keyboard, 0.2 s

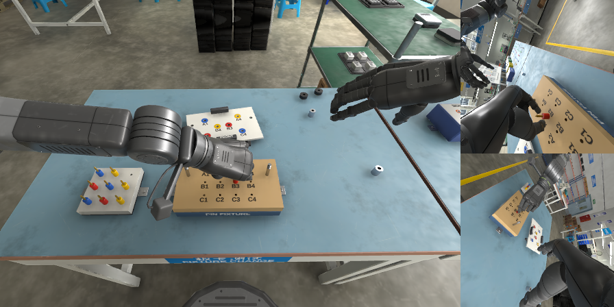R 269 277 308, 7 91 41, -99 0 16, 96, tips 15 -12 123, 21 106 124, 4 106 125, -13 107 122, -28 104 102. L 11 402 252, 10 91 40, -99 4 16, 6, tips 15 -32 124, 16 -62 125, 7 -44 64, -11 -43 57, -22 -41 52. Base. Head 0 44. Camera 1280, 0 79 62, 100 0 0

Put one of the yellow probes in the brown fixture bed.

L> a7 r34 w1 z5 index -1 0 0 middle 0 0 5 ring 0 2 5 little 0 0 2
